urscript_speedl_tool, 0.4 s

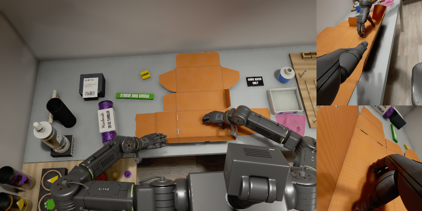R 215 1320 496, -1 100 2, -95 -1 32, 81, tips 13 -11 103, 18 89 104, 3 90 105, -11 91 102, -23 87 86. L -81 1235 341, 18 96 -24, -74 -3 -67, 24, tips 46 -87 62, 22 -118 85, 4 -129 86, -15 -122 82, -34 -103 72. Base. Camera 2113, -4 91 42, 100 5 0

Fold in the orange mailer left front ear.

speedl(in_tool([0.001, 0.000, 0.000, 0.00, 0.00, 0.00]), a=5) # right
rq_move(0) # right
set_thumb([0.000, 0.000, 0.000]) # right
set_index([0.000, 0.000, 0.000]) # right
set_middle([0.000, 0.000, 0.000]) # right
set_ring([0.000, 0.000, 0.000]) # right
set_little([0.000, 0.000, 0.000]) # right
speedl(in_tool([0.010, 0.016, 0.107, 0.01, 0.25, -0.22]), a=5) # left
rq_move(178) # left
set_thumb([0.000, 0.000, 0.000]) # left
set_index([0.000, 0.000, 0.000]) # left
set_middle([0.000, 0.000, 0.000]) # left
set_ring([0.000, 0.000, 0.000]) # left
set_little([0.000, 0.000, 0.000]) # left
set_base([0.000, 0.000, 0.000])
